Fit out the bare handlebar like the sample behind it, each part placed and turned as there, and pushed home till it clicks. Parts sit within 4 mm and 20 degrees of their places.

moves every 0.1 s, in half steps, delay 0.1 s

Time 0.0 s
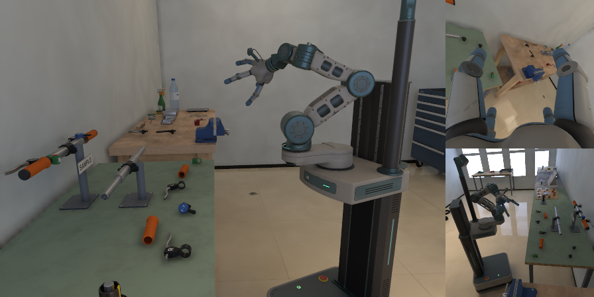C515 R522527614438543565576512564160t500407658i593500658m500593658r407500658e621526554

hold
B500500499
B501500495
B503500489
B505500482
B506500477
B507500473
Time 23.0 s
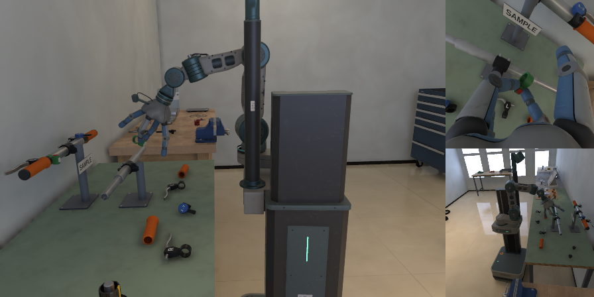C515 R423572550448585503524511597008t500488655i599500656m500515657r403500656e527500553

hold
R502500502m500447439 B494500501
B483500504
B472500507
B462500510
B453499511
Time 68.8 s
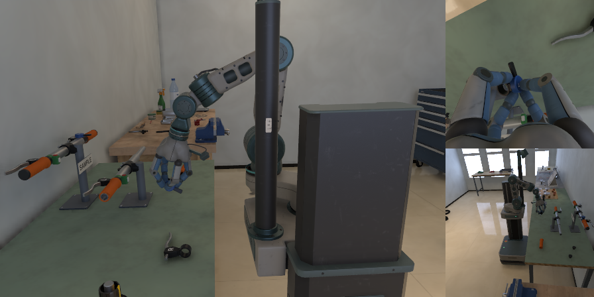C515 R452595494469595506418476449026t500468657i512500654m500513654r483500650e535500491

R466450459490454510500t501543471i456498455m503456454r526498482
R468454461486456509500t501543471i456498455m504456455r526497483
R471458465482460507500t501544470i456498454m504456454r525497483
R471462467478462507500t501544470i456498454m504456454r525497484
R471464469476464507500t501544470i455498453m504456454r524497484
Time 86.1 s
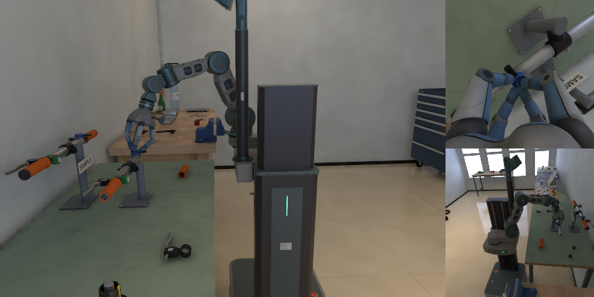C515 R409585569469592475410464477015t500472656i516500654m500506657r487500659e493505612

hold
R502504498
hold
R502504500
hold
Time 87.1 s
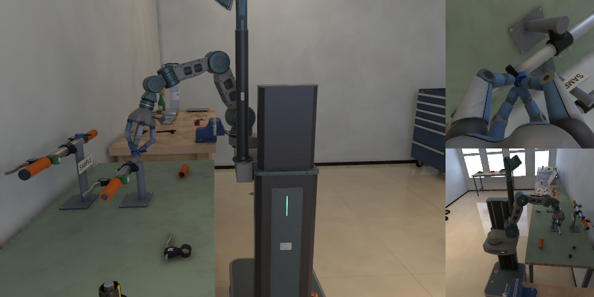C515 R409585570470592474410464478014t500473656i517500654m500506657r487500659e493505614

hold
hold
R502502504498500504500
R505502510497500510500i498500499m500492496r512500494
R507502513497500514500t500502500i499500500
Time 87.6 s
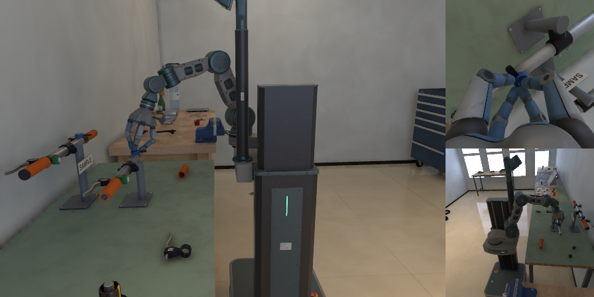C515 R409585570468591474410462478013t500474656i517500655m500506657r487500659e493505614

R507502515497500514500
R507502511497500512500i498500500m500491496r513500494
R505502508499500512500t500502499i496500499m500490495r514500493
R503500492t500503499i495500498m500489494r515500493
R502500474502500502500t500503499i494500498m500488494r517500492
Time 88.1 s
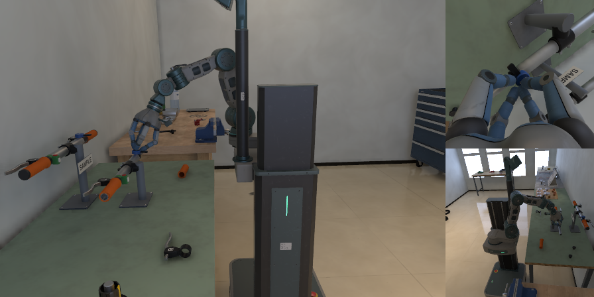C515 R411585573457586472416451479010t500476656i516500655m500506657r488500659e500502618

R501500462504500500500i496500498m500489494r516500492
R502500458t500499501i499500500m500491496r513500494
R502502456
R504502448
R505502445t500501500
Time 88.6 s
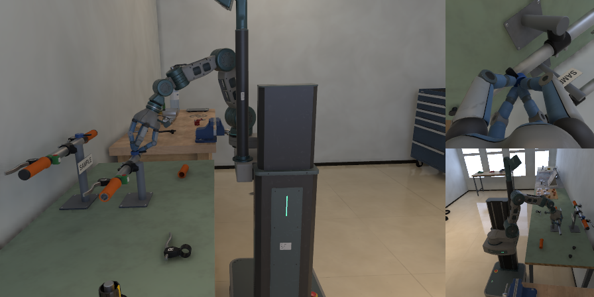C515 R411585569457587475415452480009t500476656i515500655m500504657r486500660e499503614

hold
R505504465
R505504486
R504504496
R502504500
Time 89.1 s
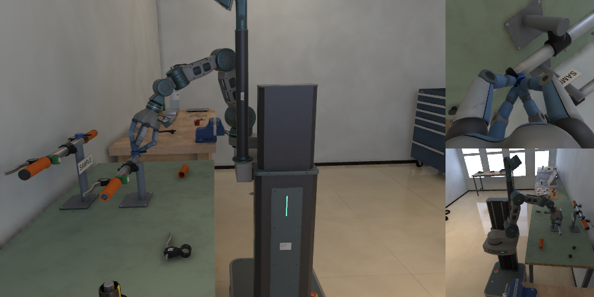C515 R411584569456586475415451478008t500477656i516500655m500503657r486500660e500503614

R502504500
R502504500498500500500
hold
R500502498
hold
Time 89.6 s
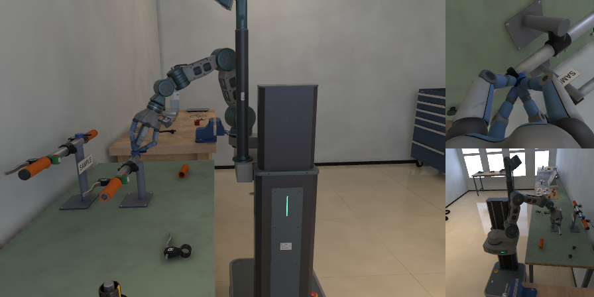C515 R411585569456586474416450478008t500477656i516500655m500504657r487500660e500502615

R500502498
R500502500i497500499m500492496r515500493
R500502504
R500502506
R500502506
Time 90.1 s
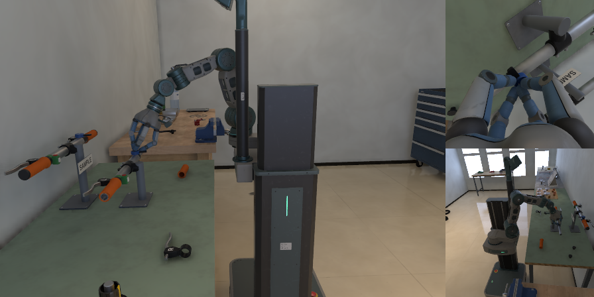C515 R411585570456586473416450478007t500477656i516500655m500503657r487500660e500502616

Rt500502500
Rr515500493
hold
Ri496500499m500492496r516500493
hold
R503504508498500504500m500491495
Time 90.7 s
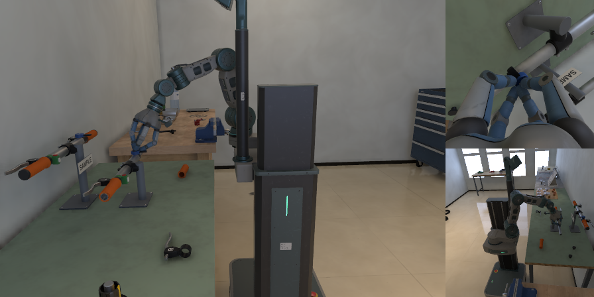C515 R411584570456586473416450479006t500478656i516500656m500503657r487500661e500502616

R505504514495500510500t500502499
R507504517495500512500m500491495r517500492
R505502516497500512500i495500498
R504502496501500508500m500494495r516500492
R502500474502500504500t500501500i495500498m500493495r517500491
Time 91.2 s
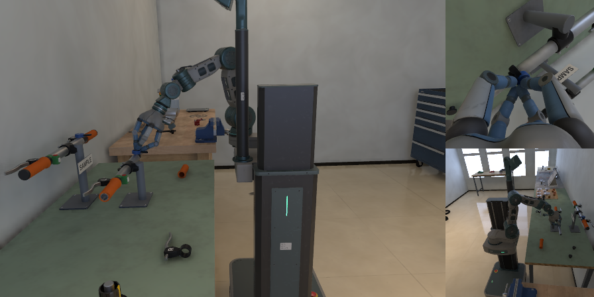C515 R412585573449581471421442480004t500480655i515500656m500503657r487500661e504501619

R501500460i496500498m500491495
R502500458m500491496r516500492
R504500451
R503502442500498500500
R505502439
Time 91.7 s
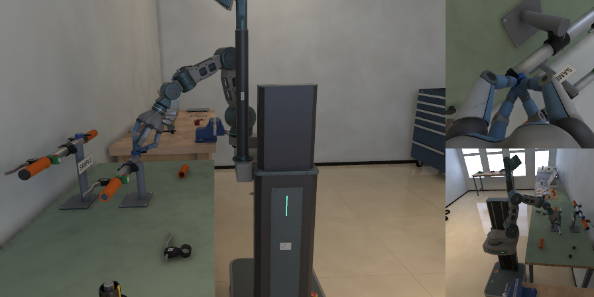C515 R412584569448581474420443481003t500479656i515500655m500501657r486500661e504501615

R505502445496494502500
R505504463494492503500t500502500
R505504484
R503504494
R502504500
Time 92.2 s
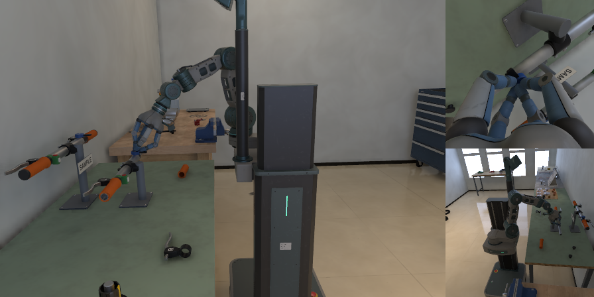C515 R412584569448581474421442479001t500479656i515500655m500499656r486500661e504501615

R502504500
R502504500
hold
R502502498498502498500
R500502498
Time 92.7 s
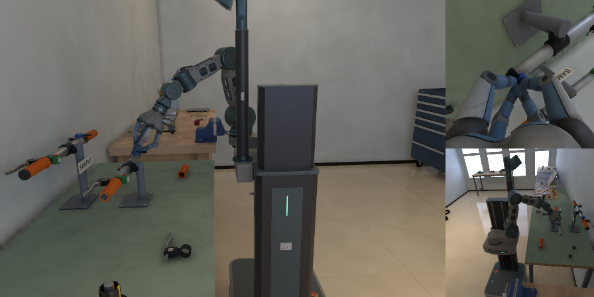C515 R412584569448580472422442479001t500479656i515500655m500499656r486500661e505501617

Rt500501499
hold
R502502500r518500491e502498494
R502502502
hold
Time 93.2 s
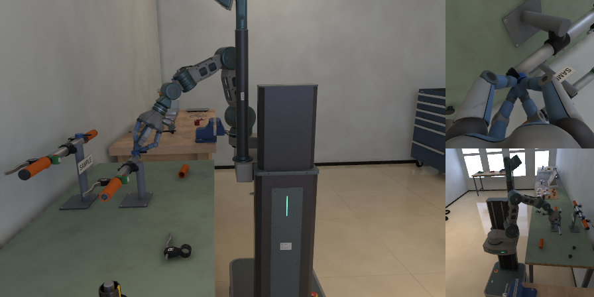C515 R412584570448581472421442480001t500479656i515500655m500499656r487500661e505501617

R500502502
hold
R500502500
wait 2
R500500500t500500501i497500499m500498498r515500492
Rt500494501i506500501m500513502r500500496
Rt500487502i517500502m500531503r483500497
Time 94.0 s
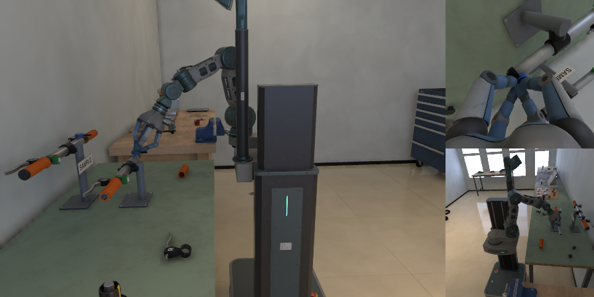C515 R412584570448581472421442480001t500479656i515500656m500499655r487500661e505501617

R500498500t500485501i521500502m500537503r477500497
Ri516500501m500528501
Rr488500499
hold
hold
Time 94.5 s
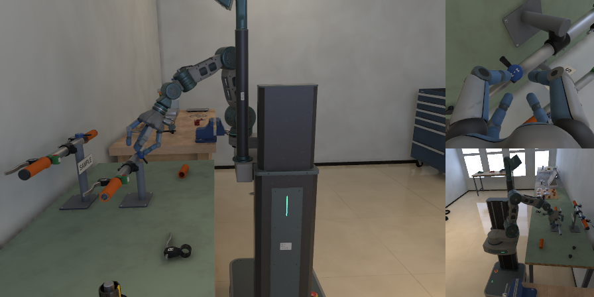C515 R412584570448581472421442480053t500463657i536500658m500535658r465500658e505501617

hold
hold
hold
hold
hold
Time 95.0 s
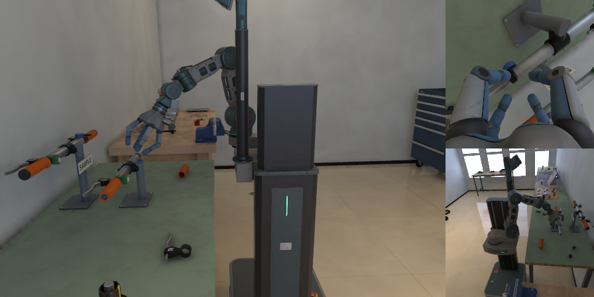C515 R412584570448581472421442480055t500463657i537500658m500537658r463500658e505501617

hold
hold
hold
hold
R513482507
R525464514
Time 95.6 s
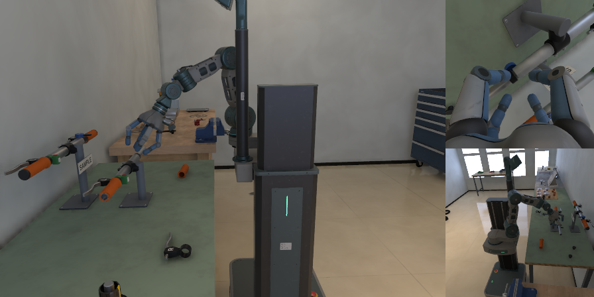C515 R412584570448581472421442480055t500463657i537500658m500537658r463500658e505501617

R529456516
R525462514
R513478509
R504492504
R500498500
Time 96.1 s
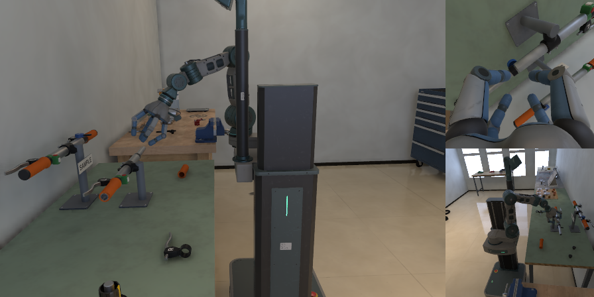C515 R418576573448581472421442480055t500463657i537500658m500537658r463500658e514500621

hold
Ri501500500r499500500
Rt500492503i512500503m500508502r488500503
Rt500474505i542500503m500526505r463500504
Rt500460503i562500495m500544502r431500491
Rt500456497i564500484m500547497r435500484
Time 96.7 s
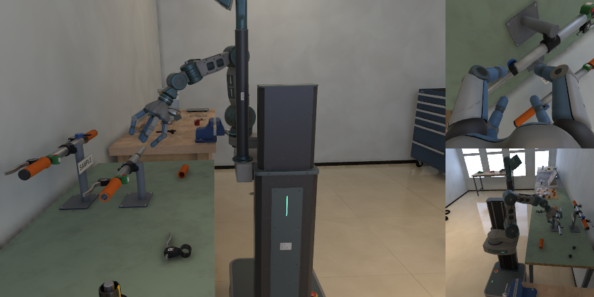C515 R418575573448581472421442480088t500445662i562500662m500553662r440500662e514500621

Rt500469495i544500482m500533495r451500478
Ri523500487r475500484
Ri513500491r487500490
Ri510500492
Rt500506500m500495500
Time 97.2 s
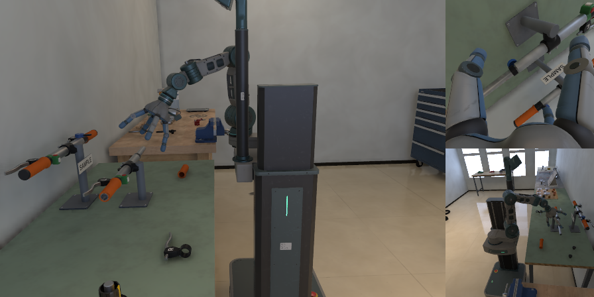C515 R418575573448581472421442480160t500407658i619500643m500593658r378500640e514500621

R500498500502498500500t500512500m500489500
R498496500504496500500t500511500m500489500r499500499
R498496498504496500500t500511499m500490499
R498498498504496500500t500511499m500490499
R498498498504496500500t500511500m500489500
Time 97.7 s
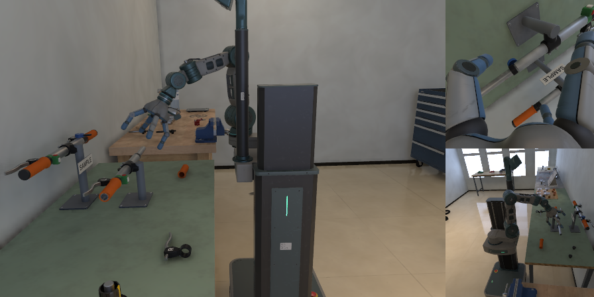C515 R418575573449581473421443477138t500422657i624500638m500579658r376500638e513500621

R498498500504496500500t500513500m500488500
R498498500504494500500t500513500m500488500
R498496500t500512500m500489500
R496496500502496500500t500512500m500488500
R494498499506494500500t500512500m500488500
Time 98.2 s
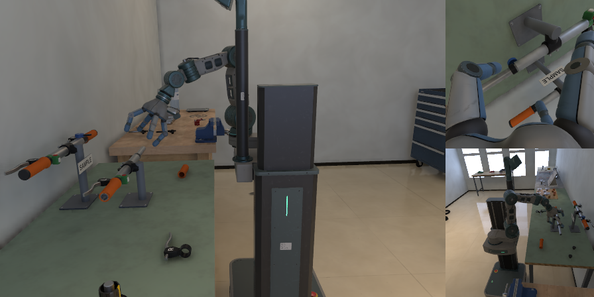C515 R417574573450582473422444472101t500442657i624500638m500562658r376500638e512500621

R486504495518480499500t500512500m500488500
R475510490528464498500t500512500m500488500
R469518491534456497500t500512500m500488500
R471520492536454495500t500512500m500488500
R475520492534452493500t500512500m500487500
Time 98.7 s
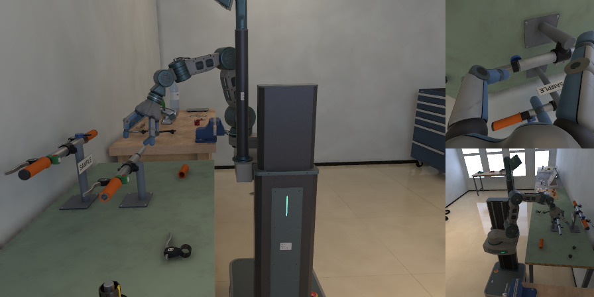C515 R412577571459589479433455440064t500461657i624500638m500545658r376500638e503501616

R477522490532452493500t500512500m500487500
R477524492531450491500t500505500m500487500
R477522492529450490500t500502500m500495500
R477524492527450490500t500512495i499500501m500483493r502500502
R477526492523452490500t500503500i500500499m500496500r500500501
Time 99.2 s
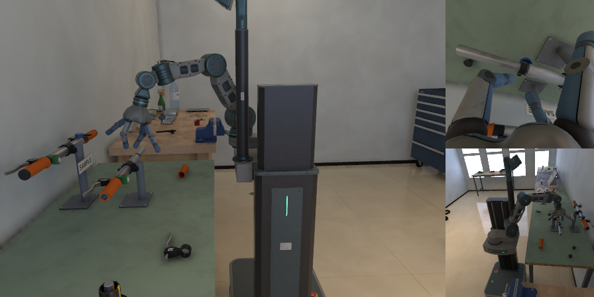C515 R406583570474596490467482407036t500473657i624500638m500529658r376500638e489508607

R481524492519456490500t500510495i498500501m500482492r503500503
R481522494517464491500t500496502i501500499m500503502r499500499
R486520495513472493500
R490518497507480493500m500508504
R496510498504488498500m500504502
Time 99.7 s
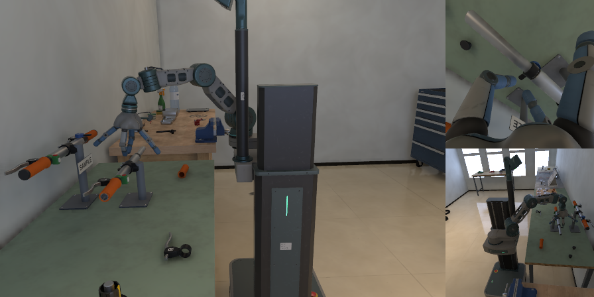C515 R401589568486599499500499400026t500477657i624500638m500522656r376500638e477517599

R500502500502496500500
hold
hold
R498512500500502494500m500499500
R498526500501500488500t500504499i498500502m500494498r502500502
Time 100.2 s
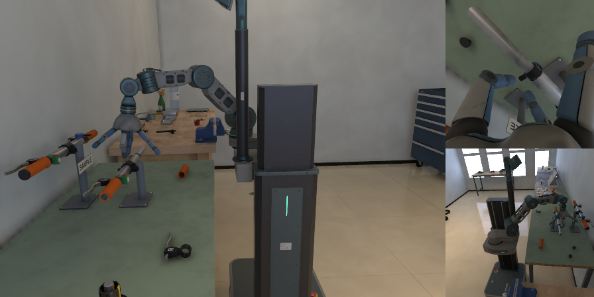C515 R401590568487599499503500400029t500476657i624500638m500524657r376500638e476519597

R498532500501500484500t500501500i499500500m500499500r500500501
R500530498501500484500t500505498i497500502m500493497r502500502
R500530498499500484500t500498501i501500499m500503501r499500499
R500528498499500486500
R500518502501500492500m500504502
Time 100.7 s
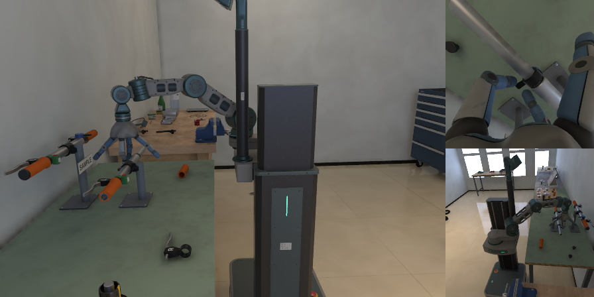C515 R401598568501600500503499400023t500478657i623500639m500521656r377500639e468528596

hold
hold
hold
Rt500505500m500495500
hold
Rt500505500m500495500
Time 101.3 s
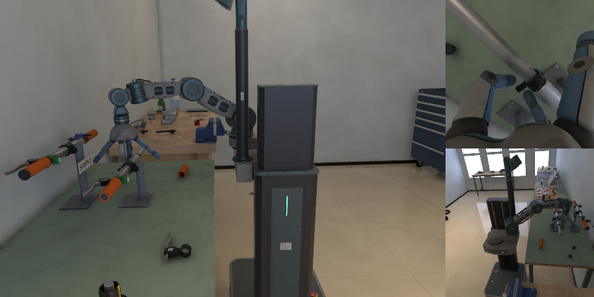C515 R401600568504600500503500400026t500477658i624500638m500523658r376500638e466531595

Rt500505500m500495500
Rt500505500m500495500
Rt500505500m500495500
Rt500505500m500495500
Rt500504498i499500501m500494497r501500501
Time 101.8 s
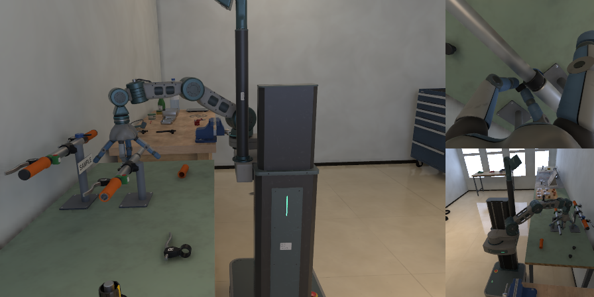C515 R401600568503600500503500400011t500485658i624500638m500516658r376500638e466531595

Rt500511493i495500505m500483489r505500505
Rt500517489i493500506m500473482r507500506
Rt500518488i493500506m500471480r507500506
Ri493500505r507500505
Rt500517490i493500505r507500505
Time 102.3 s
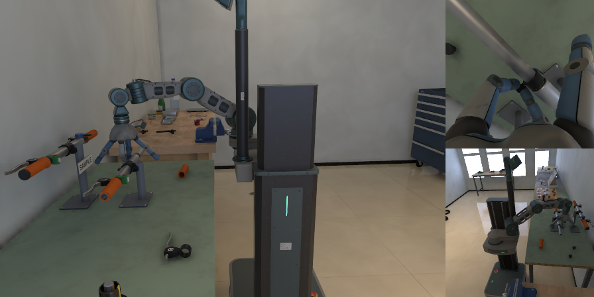C515 R401600568503600500503500400006t500488656i618500643m500514657r382500643e466531595

Ri493500505r507500505
Ri493500505m500472481r507500505
R500498500i493500505r507500505
R498494500499500506500i493500504r507500504
R496488500499500514500i494500503r505500503
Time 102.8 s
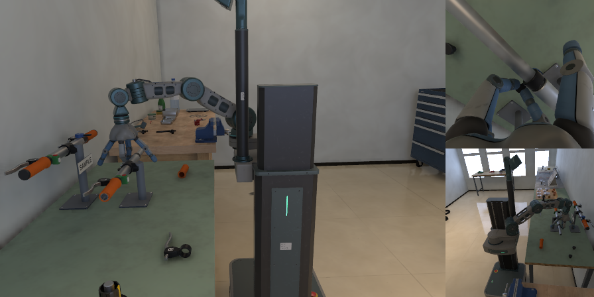C515 R401600568503600500503500400006t500488656i608500650m500514657r392500651e466531595

R498484500499500518500
R498486500499500518500i495500502r504500502
R500486502500500520500i495500503r503500501
R500486502500500520500
R502486500499500518500r503500501
